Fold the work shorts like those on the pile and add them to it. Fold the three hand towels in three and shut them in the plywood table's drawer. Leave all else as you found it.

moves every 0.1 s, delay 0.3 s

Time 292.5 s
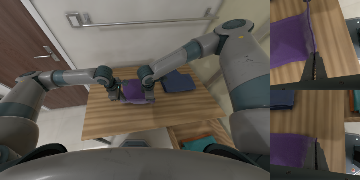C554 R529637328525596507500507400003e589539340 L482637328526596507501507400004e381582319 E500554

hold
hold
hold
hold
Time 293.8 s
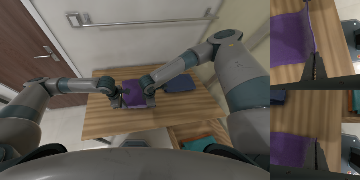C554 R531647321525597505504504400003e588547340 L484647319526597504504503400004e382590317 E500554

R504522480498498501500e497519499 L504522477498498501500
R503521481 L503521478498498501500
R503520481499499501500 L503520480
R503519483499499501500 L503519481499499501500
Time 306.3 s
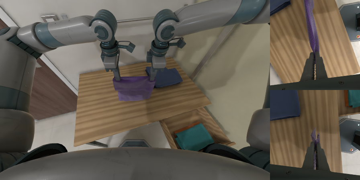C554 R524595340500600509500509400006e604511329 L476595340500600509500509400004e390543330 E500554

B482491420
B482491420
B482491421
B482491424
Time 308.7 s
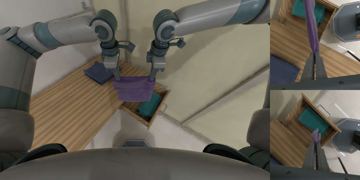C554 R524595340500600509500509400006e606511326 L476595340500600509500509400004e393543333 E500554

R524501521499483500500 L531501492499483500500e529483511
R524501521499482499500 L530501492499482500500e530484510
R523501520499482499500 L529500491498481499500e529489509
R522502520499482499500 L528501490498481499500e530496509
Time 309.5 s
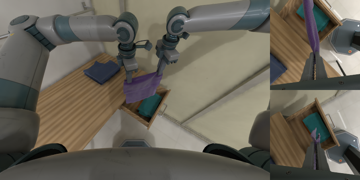C554 R536596351498600505532506405006e617518322 L491596336498600506532506405004e409536339 E500555

R519503516499481498500 L537503491498482498500
R518503515499482498500 L537503491498482498500
R518503515499482498500 L536503492499481498500
R518503515499482498500 L536504491499481498500
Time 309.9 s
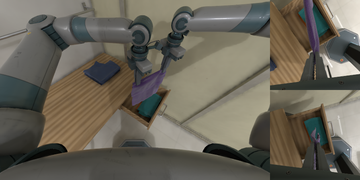C554 R544598359498600503555504416006e621521320 L505598333498600503555504416004e421537341 E500554

R517504515499482499500 L535505492499482498500
R514512510499486499500 L528512492499486499500
R510520505500490499500 L520520493499491499500
R507527500500493499500 L514527494500494499500
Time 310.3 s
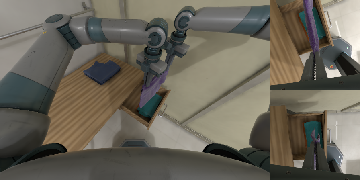C554 R550599364499600501570501428006e623524320 L516599331499600501570501428004e433537343 E500554

R505528499500495500500e502513501 L512529494500495499500
R505529498500495500500e502514501 L512529494500495500500
R505527499501495500500 L511527494500495500500
R504518499 L508518496
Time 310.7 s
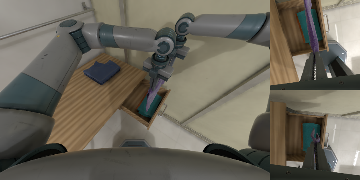C554 R554606367500600500580500440006e624529320 L525606329500600500579500439004e441541344 E500554

R502509499 L503509497
hold
hold
hold
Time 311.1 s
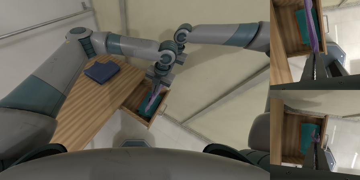C554 R556615367500600500582500443006e626533320 L529615327500600500582500443004e446546343 E500554

L499499499500499500500
hold
R499498499
R498498500
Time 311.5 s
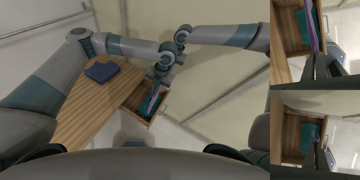C554 R557615367500600501582500443006e626533320 L529615327500600500582500443004e446547344 E500554

hold
hold
hold
hold
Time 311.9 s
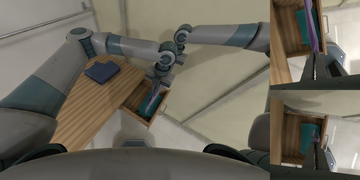C554 R556615367500600501582500443006e626533320 L529615327500600500582500443004e446547344 E500554

hold
hold
hold
hold
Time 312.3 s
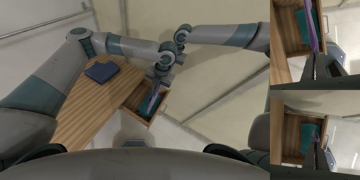C554 R556615367500600500582500443006e626533320 L529615327500600500582500443004e446547344 E500554

R503505497500500500500 L502505497500500500500
R507510495500501500500 L505511496500501500500
R510515494 L508516495
R511516494500502500500 L509517495500501500500
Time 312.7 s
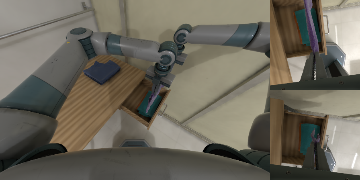C554 R556615367500600501582500443006e626533320 L529615327500600500582500443004e446547344 E500554

R511517494 L509516496500501500500
R510517494500502500500 L507516497500502500500e508509499
R505516496 L502516498e504509499
R499515500 L498515500e498507500
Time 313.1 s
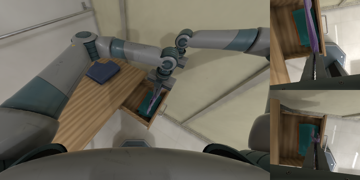C554 R560620366500600500581500442006e628536318 L532620326500600500581500442004e449550343 E500554

R495513502 L494514502e495510500
R492513503 L492514503e493511500
R489511506 L489511505501499500500e492509500
R486509509501499501500 L487509507501499501500e489503501
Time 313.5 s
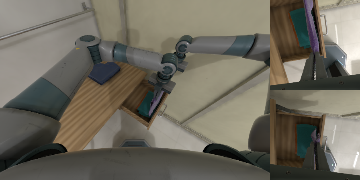C554 R561627365500600500580500441006e630539317 L533627326499600500580500440004e451553343 E500554

R484507510502499502500 L484507509502499502500e488502501
R482506511502499503500 L484506510502499502500e489500501
R482505511502499503500 L484506509502499503500e491503500
R482507510502499503500 L483508509502498503500e492503500
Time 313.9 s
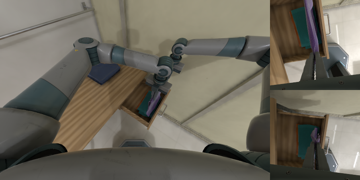C554 R558630367499600500581501441006e627541320 L530630328499600501581501441004e448555343 E500554

R482511511503499503500 L482512510502499503500
R482517511504499503500 L482517511503499504500
R481520512504499504500 L482519511503499504500
R481520512504499505500 L482520511504499505500
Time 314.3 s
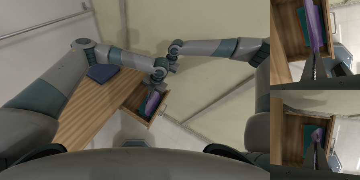C554 R552634371496600502581505442006e623544323 L524634332496600503581505442004e444556343 E500554

R481520511504499505500 L481521511504499505500
R481520511504499505500e489514507 L481521511504500505500
R481521511504500504500 L480521511503500505500
R481521512504500504500 L481521511503500505500
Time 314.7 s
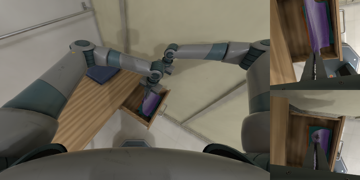C554 R546641376491599506581511443006e620549325 L519641336491599506581511443004e442558343 E500554

R481521512503500505500 L481521511503499505500
R481520512503499505500 L482521511504499504500
R481520512504499505500 L481521511504499504500
R481520511504499504500 L481521511504500504500
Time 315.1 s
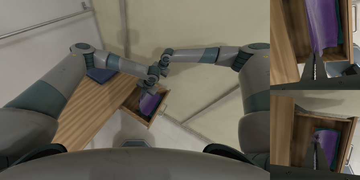C554 R540648380486599510581517443006e616553328 L512648340485598509581517443004e440561343 E500554

R481520511504500505500 L481520511503500505500e498506499
R481520511504500505500 L481520511503500505500
R482521512504500505500 L481520511503499505500
R483520511504500505500 L483520510504499505500
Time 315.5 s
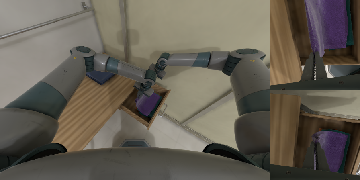C554 R533656384480597513580523445006e612560329 L506656345481597513580523445004e438565342 E500554

R490513506505500506500 L491514505505499506500
R500505499506500507500 L501506498505500507500
R508500493506499508500 L508500493506500508500
R511499491506499508500 L511498491506500509500
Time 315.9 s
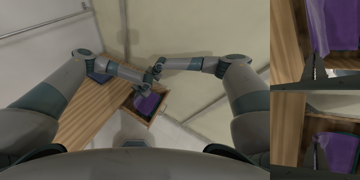C554 R527663388475595517579530446006e608566330 L500663349475595516579530446004e438567342 E500554

R511499492505499508500 L511499491506499509500
R509499492505499508500 L510499491506499509500
R509498492505499508500 L510499491506499508500
R509498492506499509500 L510498491506500508500
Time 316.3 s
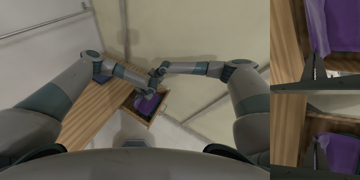C554 R529664387466591523576541449006e615570326 L503664347466591523576541449004e446569342 E500554

R510498491506500509500e522505481 L510498491506499508500
R509498492506500508500e519504483 L510498491505500508500
R506498494e512503489 L507499494504500506500
R502499496502500503500 L503499497502500503500
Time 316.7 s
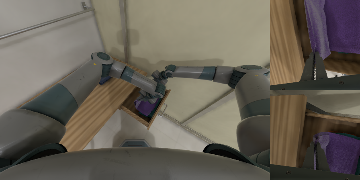C554 R533664385457586528572551453006e623572319 L507664344457586528572551452004e458571340 E500554

L499499499
hold
R498498499
R499498499
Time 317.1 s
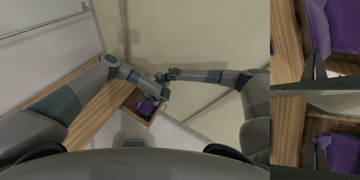C554 R535664383452582532569557455006e628573315 L509664343452582531568557455004e466572338 E500554

hold
hold
hold
hold
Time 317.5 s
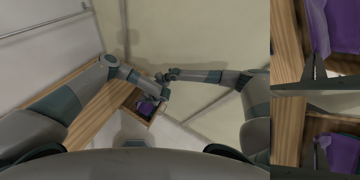C554 R535664383452582532568557455006e629573314 L509664343452582531568557455004e466572338 E500554

hold
R503501496 L502501496
R506503494 L506503494
R509505492 L509505492
R510505491 L510506491
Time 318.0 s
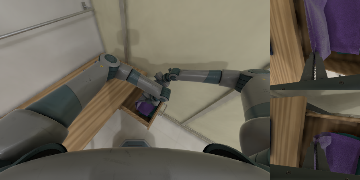C554 R535664383452582532568557455006e629573314 L509664343452582531568557455004e466572338 E500554

R512508490 L512508490
R514510489 L514510489e518508492
R515511488 L516511488
R516512487 L516512487
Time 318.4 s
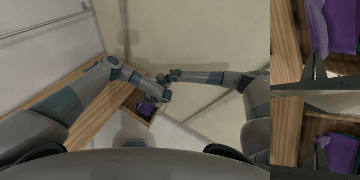C554 R538665381452582532568558455006e631574312 L512665341452582531568557455004e469574336 E500554

R517514487499500499500 L516514487500500499500
R516517488499500498500 L515517488499500498500
R516518488498500497500 L516518488498500497500
R515519489498500496500 L515519489498500496500
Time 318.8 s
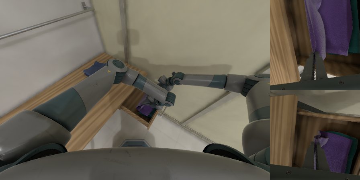C554 R543669378452582532568558455006e634575308 L517669337452582531568557455004e475577334 E500554

R514519490496500494500 L514520489497500494500
R512520491495500492500 L512521490495500492500
R510521491494500490500 L510521491494500491500
R509521492494500489500 L509521492493500490500
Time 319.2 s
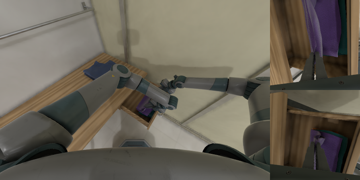C554 R548675374454583530570555454006e636577306 L522675334454584530570555454004e479582330 E500554

R507519493492500486500 L507519494491500487500e476509505
R505517495489500484500 L505517495489500483500e465508509
R504515496487500481500 L504515496488500481500e456508510
R503513497488500481500 L503514496488500481500e455512507
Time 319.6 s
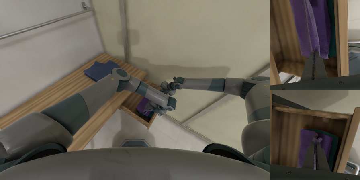C554 R553684371463590524575544451006e634578308 L527684330463590524575545451004e477587329 E500554

R502508497492500486500 L502509497491500486500e467509504
R502503498 Le482504502
hold
hold
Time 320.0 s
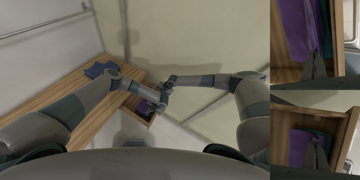C554 R555690369482598511582522446005e624578317 L529690329482598512581522446004e464590332 E500554

hold
R499499499499500499500
L499499499500500499500
R500499498498501497500 L500500499498501497500
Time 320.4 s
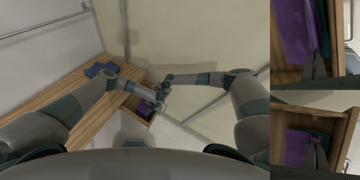C554 R556691369488599508583515446005e620578320 L529691329488599508582514445004e460591333 E500554

R504500496496502494500 L501500498496502493500
R505500495495503493510 L501501498495502492510
R503500496497502494508 L500500498496502494508
L500500498
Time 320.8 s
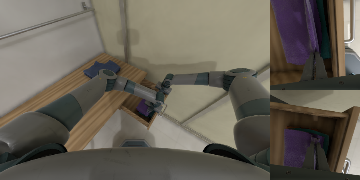C554 R556691369489599507583513445005e620577320 L530691329489599507582514445004e459592333 E500554

hold
hold
hold
R499499500499500500513 L499499499500500500513
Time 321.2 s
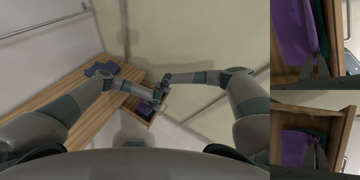C554 R557691368495600503582506443005e617577322 L530691328496600503582505443013e455592333 E500554

hold
R500499499500500500500
hold
R500495498 L500496499
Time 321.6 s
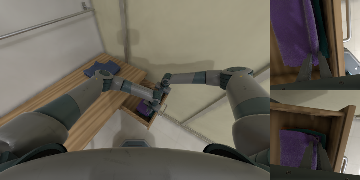C554 R557691368496600503582505443013e617577323 L530692328496600503582505442026e454593333 E500554

R499489499 L499490499
R499484499 L499484499
R499481499e503487502 L499481499
R499481499 L500481500
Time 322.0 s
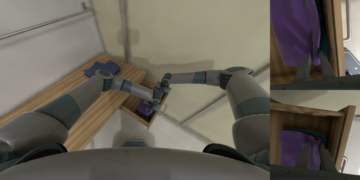C554 R558691368496600503582505443026e617577322 L530691328496600503582505442026e454593333 E500554

R500481499 L500481500
R499484499 L499484500
L499490499
hold
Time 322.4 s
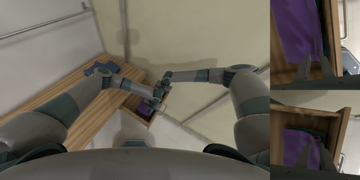C554 R558686368496600503582506443026e619573323 L530686328496600503582505442026e454589335 E500554

hold
hold
hold
hold
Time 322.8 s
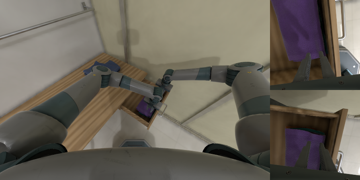C554 R558682368496600503582505443026e620571323 L530682328496600503582505442026e453587335 E500554

hold
L499499500
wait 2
R501488494501500501500 L494488499500501500500
R503477490502500503503 L489478499501502500503e490484507
R505468486503500504500 L486469500501503500500e486477510
R505467485503499504500 L485468499500504500505
R505468485503499504500 L485468500500504500500
R505468485502499504503 L485468500499504500506
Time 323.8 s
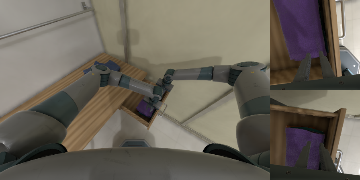C554 R558680367495600504582506443026e622569321 L529680328496600503581505442026e451585336 E500554

R504468486502500504500 L484468500500504500500
R504469485503500504500 L484468500500504500500
R506480482504500506500 L479472499500506501500
R509491479505500508503 L474476499500509501503
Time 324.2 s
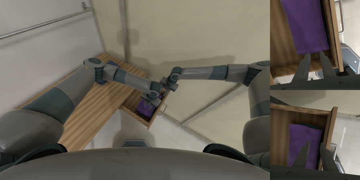C554 R560668362489599508582513444032e631563315 L524668329496600503578505438032e446577340 E500554

R511500476506500510500 L469480499500510501500
R511502475507500511500 L468481499501511501500e472478503
R510502475507500511500 L467481498501511501500
R510502475507500510503 L467481498501511501504
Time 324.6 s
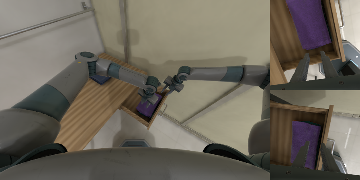C554 R563660356483598512580521445035e640560306 L517658329496600504574506433035e439570342 E500554

R510502475507500510500 L467481498501511501500
R510501476508500510500 L467481499501511501500
R511501476507500511500 L467481499501511501500
R511502476507500511500 L468481498500510501500
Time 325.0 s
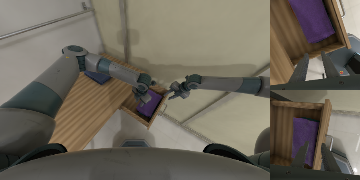C554 R567661348470593520577536447038e650563292 L506652329496600506564507423039e428563342 E500554

R509508479506500509500 L471486497500509501500
R506515482506500507500 L475490497500508501500
R504521485505499506500 L477494497500507501500
R504522487504500506500 L478495497500506500500
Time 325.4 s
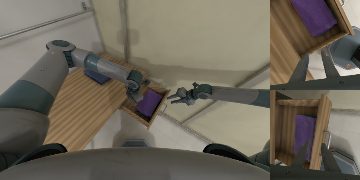C554 R571662340459587528571550451038e658563276 L495645329496600507553508416039e417557341 E500554

R504522487504500506500 L478495497500506500500
R505522487504500506500 L478495496500506500500
R504522486504500506500 L478495496500506500500
R505522486504500506500 L478495496500506500500
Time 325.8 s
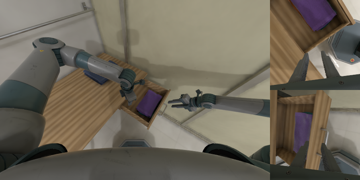C554 R573668335452582533567558454038e660565269 L488643328496600508546509412039e409554340 E500554

R504522486505500506500 L478496496500506500500
R504520487505500506500e500513491 L479496496500506500500e481491492
R503514490e499512492 L485497497e487493495
hold
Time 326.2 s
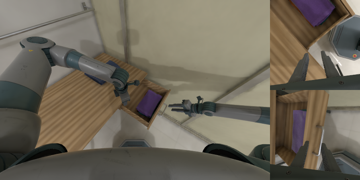C554 R575677331446575537562566457038e661569265 L480641327497600508539509408039e401552337 E500554

L497499499
hold
hold
hold
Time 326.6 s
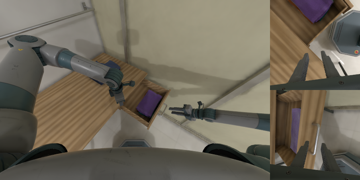C554 R576682327442571540558571460038e661574262 L474640326497600508534509406039e396550335 E500554

hold
R499499498
R498500498
hold
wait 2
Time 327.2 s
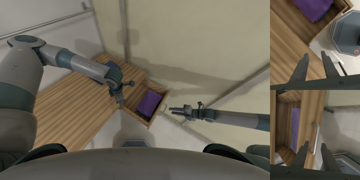C554 R576682327442571540558571460038e661574262 L474640326497600508534509406039e396550335 E500554

R496504501500500500497
R492510503500500500494
R489515505
R488516506500500500496
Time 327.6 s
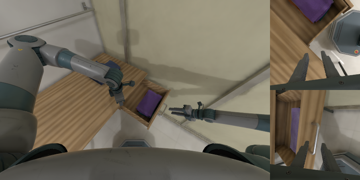C554 R576683327442571540559571460038e661574262 L474640326497600508534509406039e395550335 E500554

R488515506
R489515506
R489514505
R489513506
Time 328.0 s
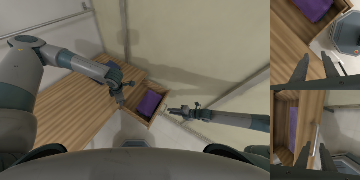C554 R573687329442571540558571460028e659579264 L474640326497600508534509406039e395550335 E500554

R489512506
R489511507
R489511507
R489511506
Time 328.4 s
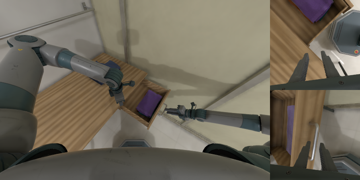C554 R570693331441571540558571460028e656585266 L474640326497600508534509406039e396550335 E500554

hold
R496503501
hold
R499499499500500500472
